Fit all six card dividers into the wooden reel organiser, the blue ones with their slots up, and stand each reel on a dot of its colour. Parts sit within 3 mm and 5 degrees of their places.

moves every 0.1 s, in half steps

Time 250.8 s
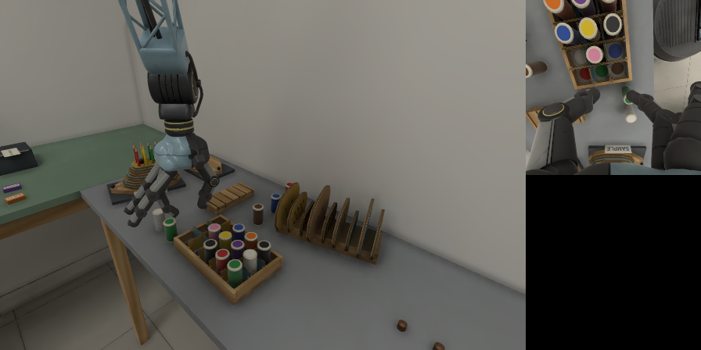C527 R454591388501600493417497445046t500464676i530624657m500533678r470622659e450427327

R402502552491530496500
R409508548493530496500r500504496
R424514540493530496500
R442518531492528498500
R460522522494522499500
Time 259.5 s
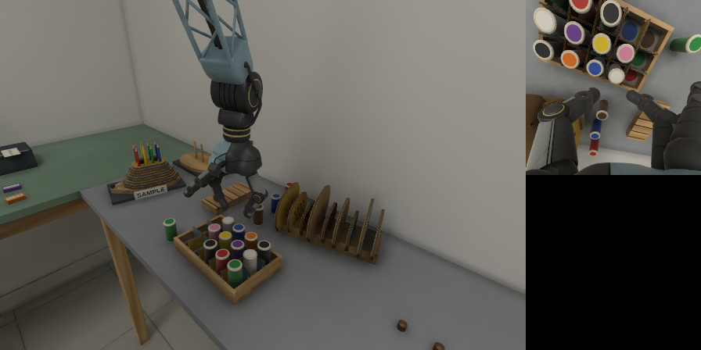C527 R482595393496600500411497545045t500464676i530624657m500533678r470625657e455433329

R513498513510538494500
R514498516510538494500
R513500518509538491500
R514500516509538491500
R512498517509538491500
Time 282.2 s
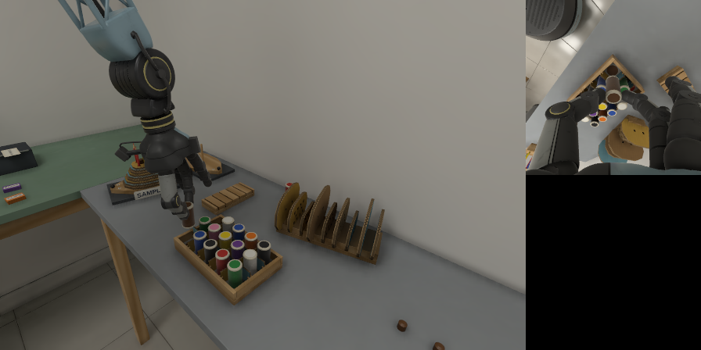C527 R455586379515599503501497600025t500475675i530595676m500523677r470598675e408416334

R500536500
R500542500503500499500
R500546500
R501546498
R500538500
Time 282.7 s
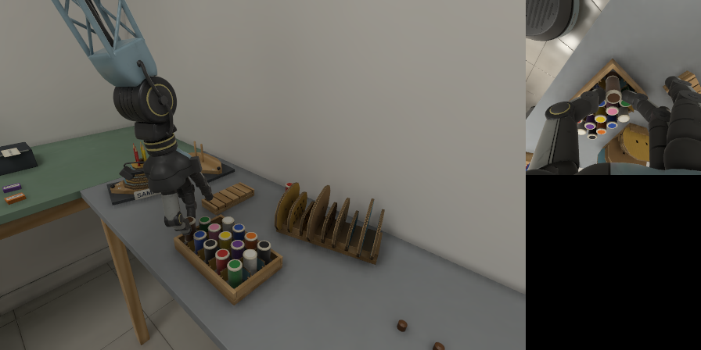C527 R456596379516599504501496600025t500475675i530595676m500523677r470598675e411422341

R500532500
R502522501
R500514500
hold
hold
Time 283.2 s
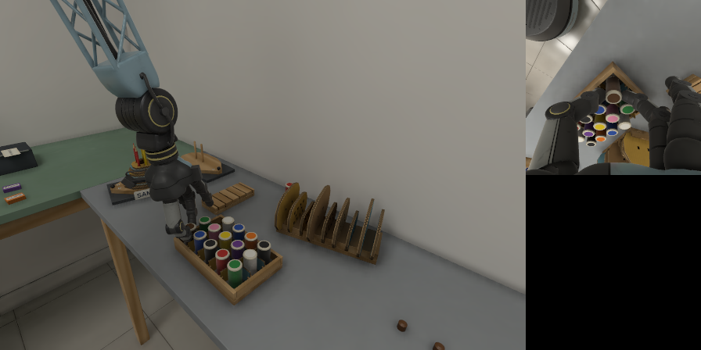C527 R456601379516599504501495600024t500476675i530595676m500523677r470598676e413426344

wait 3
Rt500503499m500494498
Rt500499500m500499500
Rm500501500
Rt500499500
R500502500t500499500m500501500
Rm500501500
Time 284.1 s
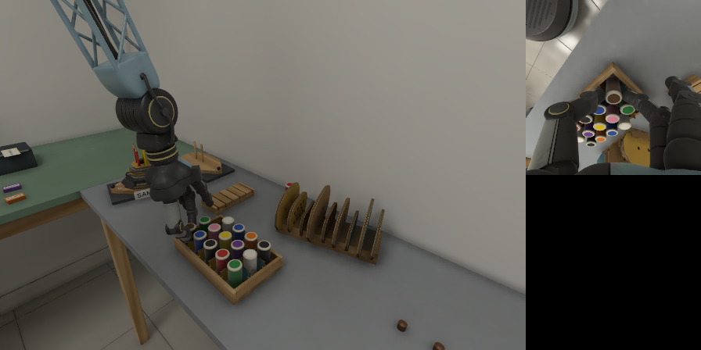C527 R456601379516599504501496600028t500474675i530595676m500525678r470598676e413426344

Rt500494500i500502499m500505500r500502499
Rt500489500i500515492m500510500r500514492
Rt500487500i500517491m500507500r500515491
Rt500488501i500519488r500513491
Rt500497501i500515489r500506495
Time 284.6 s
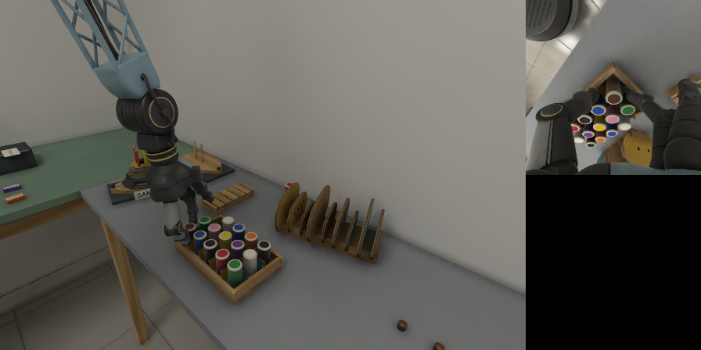C527 R456601379516599504501496600048t500462675i530614666m500533678r470611668e413426344

Ri500512490r500514489
R500490500t500503500r500515488
R500474500i500504496
R504452502500492500500i500502498r500505496
R510436507500482500500i500502499r500502498
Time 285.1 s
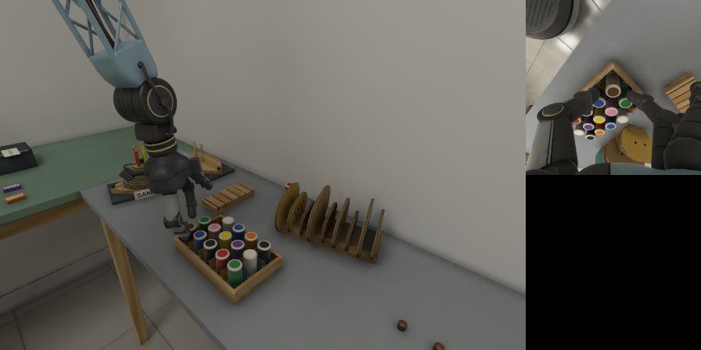C527 R456594380516599505497495600046t500464676i530624657m500533678r470624658e412422341

R527432522500474500500e506462456
R548438542500472500500
R566454560498470499500
R579474571498470499500
R581490574500470500500
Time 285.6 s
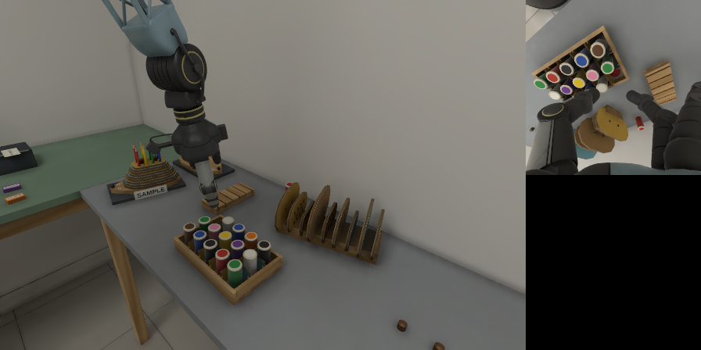C527 R470583393514599508472496596046t500464676i530625657m500533678r470625657e419418334

R584498578500470500500
R585500576500470500500
R582500577500470500500
R582500577502470501500
R582500577502468501500
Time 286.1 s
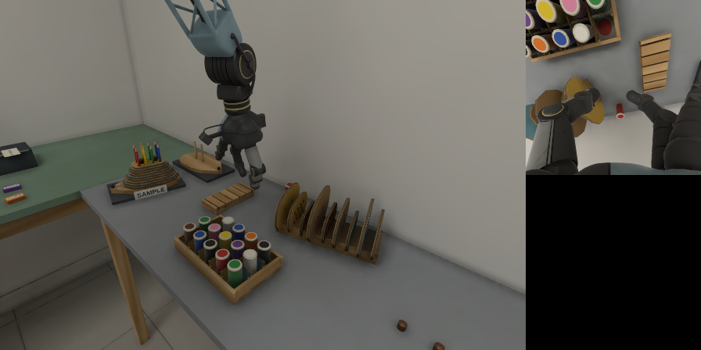C527 R491583413511599511447497585046t500464676i530625657m500533678r470625657e438429338

R585500576502468501500
R583500575503470499500e563562516
R583504575503470499500
R580510576501470498500
R577524570501470498500
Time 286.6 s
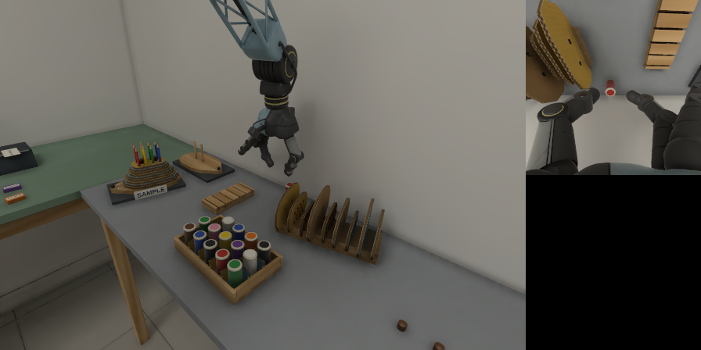C527 R512584432508599513426497568046t500464676i530625657m500533678r470625657e455446342

R563540558503470499500
R544552542503470499500
R528554525503470499500
R512546513503478499500
R503534504
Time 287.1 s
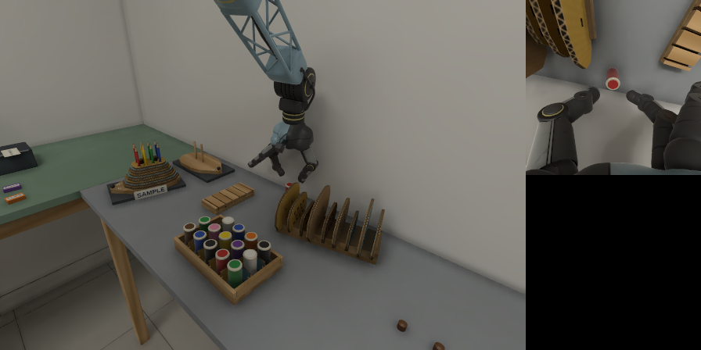C527 R521596440504599515413496549046t500464676i530625657m500533678r470625657e466466345

R500518500501498498500
R497508501
R500502500
hold
hold
hold
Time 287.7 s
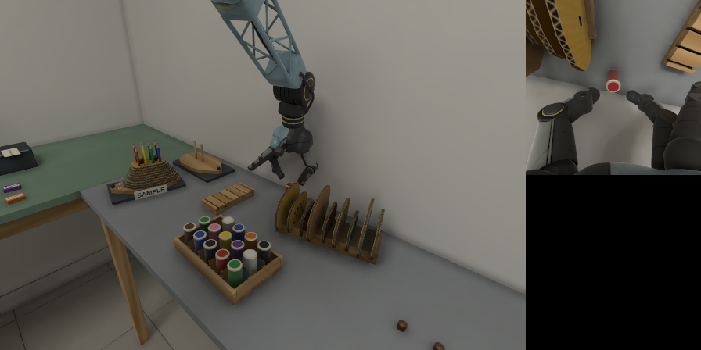C527 R521597440505599515413497549046t500464676i530625657m500533678r470625657e467467346

R499512497t500501500m500499500
R499524497t500505500m500496500
R502530496
R501526498t500505500m500496500
R501516498t500505500m500496500
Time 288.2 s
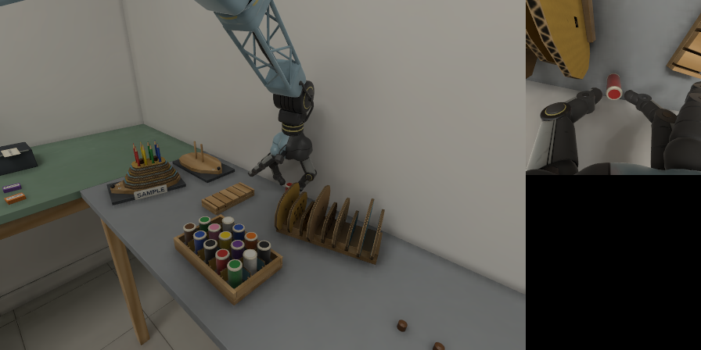C527 R521603440505599515413497549038t500468676i530625657m500530678r470625657e467470346

R500510500t500505500m500496500
Rt500505500m500496500
R500502500t500505500m500496500
Rt500505500m500496500
Rt500505500m500496500
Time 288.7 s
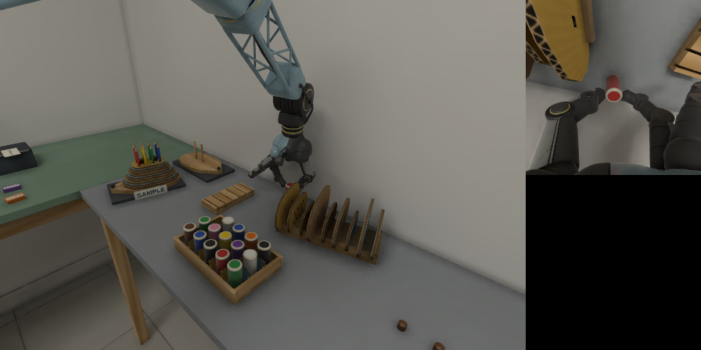C527 R521604440505599515413497549027t500475676i530625657m500525678r470625657e468471347

Rt500501499i500499501m500497499r500499501
Rt500504498i500496503m500492497r500495505
Rt500505498i500491507m500489497r500493506
R500498500t500506498i500492506m500490497r500492506
R500488500t500507498i500492506m500490497r500490507
